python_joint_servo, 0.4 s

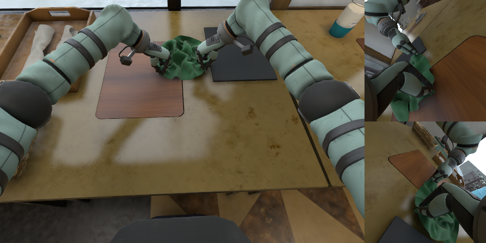R joints 76 30 -33 51 113 -96 -34, 656 -106 43, 0 0 -100, 7 100 0, 0, tips 12 31 105, 14 42 105, 5 38 53. L joints 81 28 -50 51 114 -77 -30, 655 33 27, 0 -2 -100, -17 99 -2, 0, tips 9 -30 104, 15 -38 104, 5 -38 53. Torso joints 144. Base. Head -3 46. Camera 207 -4 483, 48 -4 -88, -5 -100 1
right.servo_j([1.334, 0.527, -0.576, 0.897, 1.978, -1.671, -0.589])
right.gripper.move(0.000)
right.move_thumb(0.012, 0.031, 0.105)
right.move_index(0.014, 0.042, 0.105)
right.move_middle(0.005, 0.038, 0.053)
left.servo_j([1.420, 0.480, -0.866, 0.890, 1.998, -1.352, -0.529])
left.gripper.move(0.000)
left.move_thumb(0.009, -0.030, 0.104)
left.move_index(0.015, -0.038, 0.104)
left.move_middle(0.005, -0.038, 0.053)
torso.move(0.144)
base.move(0.000, 0.000, 0.000)
head.move(-0.052, 0.801)

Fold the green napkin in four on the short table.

right.servo_j([1.334, 0.526, -0.576, 0.894, 1.977, -1.671, -0.591])
right.move_thumb(0.015, 0.046, 0.099)
right.move_index(0.017, 0.028, 0.099)
right.move_middle(0.005, 0.037, 0.053)
left.servo_j([1.436, 0.500, -0.860, 0.916, 2.012, -1.379, -0.495])
left.move_thumb(0.015, -0.045, 0.100)
left.move_index(0.018, -0.025, 0.098)
